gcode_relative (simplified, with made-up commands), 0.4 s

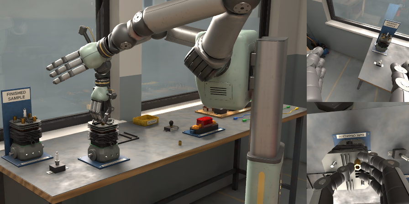R 573 18 202, 0 -1 -100, 41 91 -1, 9, tips 0 -15 144, 23 8 145, 0 12 147, -23 8 145. L 470 420 470, 86 -7 -50, -8 -100 0, 126, tips 0 76 145, 23 -74 147, 0 -74 147, -23 -74 147. Base. Camera -253 1536 661, 36 -91 -22, -93 -37 1

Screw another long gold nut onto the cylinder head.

T1 G91 G1 X0.4 Y0.1 Z0.3 A-0.2 B-0.2 C-24.8 S10.8
T1 M100 (thumb) 0.0 -7.5 2.6
T1 M100 (middle) 0.0 7.4 3.0
